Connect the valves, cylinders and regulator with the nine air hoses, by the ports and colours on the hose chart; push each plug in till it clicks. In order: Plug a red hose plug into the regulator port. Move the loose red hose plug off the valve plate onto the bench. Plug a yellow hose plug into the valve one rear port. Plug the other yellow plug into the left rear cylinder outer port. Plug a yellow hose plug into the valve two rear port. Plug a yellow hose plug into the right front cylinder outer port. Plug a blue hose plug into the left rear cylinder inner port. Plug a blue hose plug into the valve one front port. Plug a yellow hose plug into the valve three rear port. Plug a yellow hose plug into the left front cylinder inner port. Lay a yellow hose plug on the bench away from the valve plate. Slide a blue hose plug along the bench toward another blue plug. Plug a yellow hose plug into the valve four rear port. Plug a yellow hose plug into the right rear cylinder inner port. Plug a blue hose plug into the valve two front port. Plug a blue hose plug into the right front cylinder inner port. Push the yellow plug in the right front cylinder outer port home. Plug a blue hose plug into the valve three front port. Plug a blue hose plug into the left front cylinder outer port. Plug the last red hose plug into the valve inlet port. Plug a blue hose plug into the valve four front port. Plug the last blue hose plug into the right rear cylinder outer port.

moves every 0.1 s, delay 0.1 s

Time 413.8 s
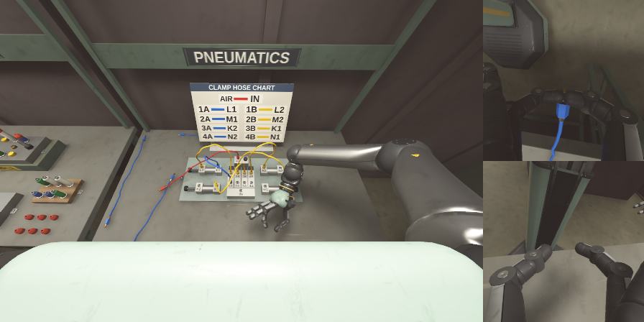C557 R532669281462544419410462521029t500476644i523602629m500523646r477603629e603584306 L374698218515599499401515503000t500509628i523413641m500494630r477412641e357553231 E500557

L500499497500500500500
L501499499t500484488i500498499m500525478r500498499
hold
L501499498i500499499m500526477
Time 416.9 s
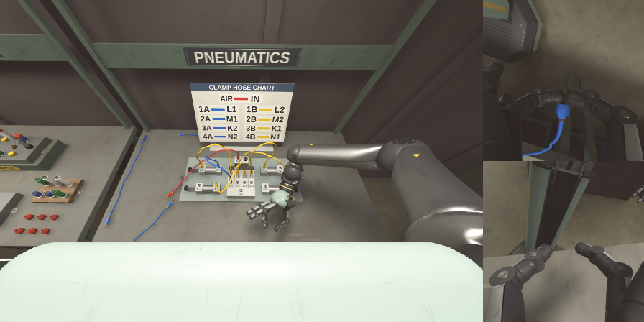C557 R532669281462544419410462521029t500476644i523602629m500523646r477603629e603584306 L370692198510600502406510467000t500509628i523421644m500493630r477423645e357555231 E500557

L534490528500472503500
L533492530500475502500
L533493530500479501500
L533492532500480500500
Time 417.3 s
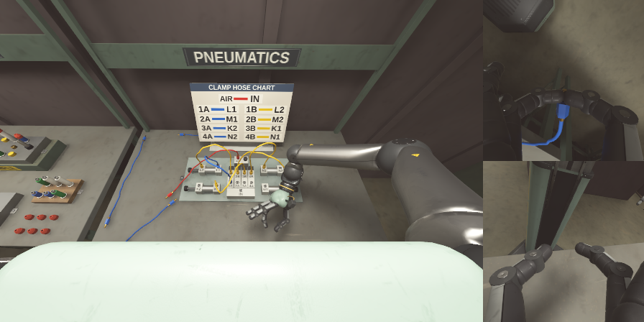C557 R532669281462544419410462521029t500476644i523602629m500523646r477603629e603584306 L384688211505600504427506431000t500509628i523421644m500493630r477423645e357549231 E500557

L532492530500481500500
L533493531500482500500
L533495530500484500500
L534497530501488500500
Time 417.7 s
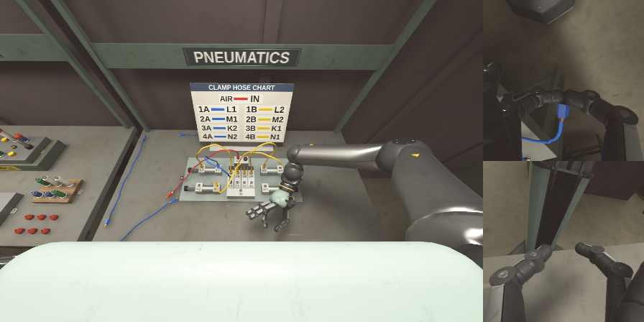C557 R532669281462544419410462521029t500476644i523602629m500523646r477603629e602584306 L397685225504600505449506414000t500509628i523421644m500493630r477423645e357548231 E500557

L535499530501492500500
L535501529500495501500
L535502528500496501500
L536502529500496500500
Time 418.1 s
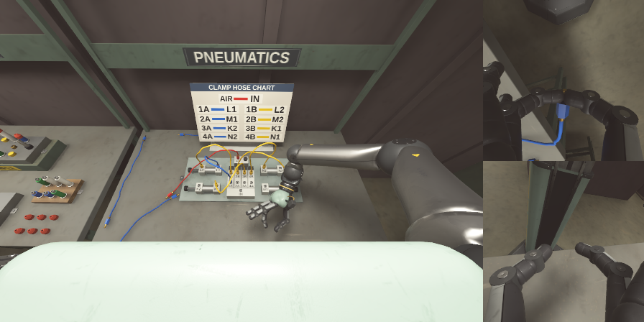C557 R532669281462544419410462521029t500476644i523602629m500523646r477603629e603584306 L412686238503600505460506408000t500509628i523421644m500493630r477423645e357555233 E500557

L536502528500497500500
L536502527501498500500
L538503525
L539503522
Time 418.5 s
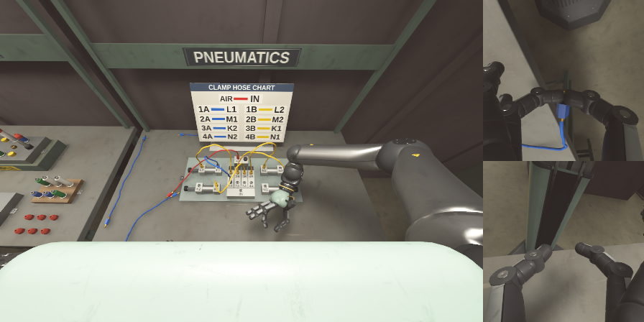C557 R532669280462544419410462521029t500476644i523602629m500523646r477603629e603584306 L428687250503600506465506407000t500509628i523421644m500493630r477423645e359568239 E500557

L540504519500502501500
L542504517500504501500e527548537
L543504516501505501500e534548540
L542505516501505500500e540545537
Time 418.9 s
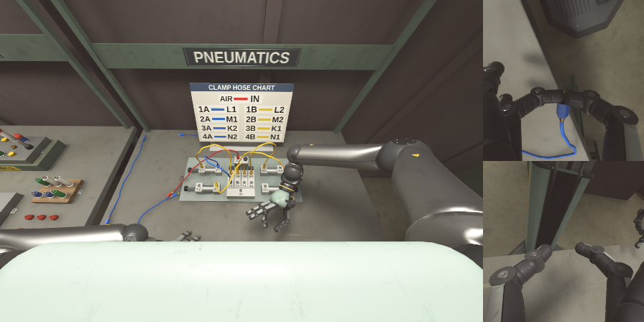C557 R532669280462545419410462521029t500476644i523602629m500523646r477603629e603584306 L446689259503600506461506408000t500509628i523421644m500493630r477423645e367587252 E500557

L542505516500505500500e546545536
L535504513500504501500e543536530
L519502506
L505501500
